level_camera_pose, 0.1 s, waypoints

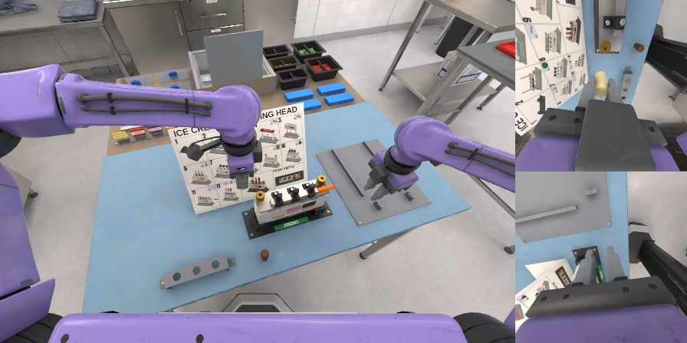R 320 517 297, 0 100 0, 29 0 -96, 23. L -38 445 291, -1 100 0, 12 0 -99, 23. Base. Head 0 55. Camera 694, 0 82 57, 100 0 0
R580629324500600500529500404023 L490611323499600500512500401023 B500500500 E500500

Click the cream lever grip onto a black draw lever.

L512608321500600500527500404000 E500499
